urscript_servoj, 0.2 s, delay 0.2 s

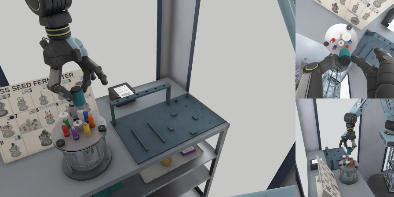R joints -33 28 10 99 -8 54 92, 574 429 339, 2 -2 -100, 71 -71 3, 34, tips 0 -30 175, 30 95 176, 0 27 177, -30 95 176. Torso joints 647. Camera 2 285 690, 81 -12 -58, -16 -99 -1
servoj([-0.5719, 0.4972, 0.1796, 1.7192, -0.1454, 0.9372, 1.6019])
rq_move(199)
set_thumb([0.000, -0.030, 0.175])
set_index([0.030, 0.095, 0.176])
set_middle([0.000, 0.027, 0.177])
set_ring([-0.030, 0.095, 0.176])
set_torso([0.647])

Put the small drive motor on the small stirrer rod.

servoj([-0.5893, 0.5369, 0.1743, 1.7261, -0.1514, 0.8907, 1.6202])
rq_move(223)
set_thumb([0.000, -0.011, 0.169])
set_index([0.030, 0.094, 0.176])
set_middle([0.000, -0.001, 0.166])
